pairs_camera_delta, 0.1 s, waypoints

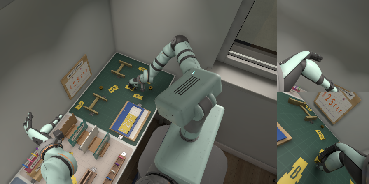R -33 -25 1431, 0 56 83, -89 -38 25, 8, tips 13 29 104, 20 50 105, 5 50 105. L -304 79 679, 1 -64 77, 100 2 0, 81, tips 13 10 103, 18 -89 104, 3 -89 105. Base. Camera 1196, 0 -55 -83

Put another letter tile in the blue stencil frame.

R: position x=+0 y=+0 z=+0 rotation rx=+0.6 ry=+0.4 rz=-0.2 grip=-8 thumb thumb_x=+0 thumb_y=+4 thumb_z=+0 index index_x=+0 index_y=-5 index_z=+0 middle middle_x=+0 middle_y=-5 middle_z=+0 | L: position x=+0 y=+1 z=+0 rotation rx=-0.3 ry=+0.0 rz=-0.1 | base forward=+0 left=+0 turn_left=+0.0
